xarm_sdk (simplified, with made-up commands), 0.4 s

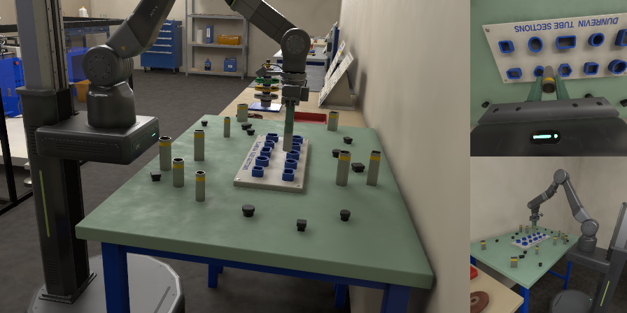R 612 -55 124, -1 0 -100, 0 100 0, 24. Base. Camera 664 -1194 431, -16 93 -33, 98 18 3
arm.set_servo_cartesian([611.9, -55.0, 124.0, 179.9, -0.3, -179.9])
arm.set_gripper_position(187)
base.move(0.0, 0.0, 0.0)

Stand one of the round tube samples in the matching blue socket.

arm.set_servo_cartesian([628.9, -84.4, 114.7, 180.1, -0.1, -179.9])
arm.set_gripper_position(11)
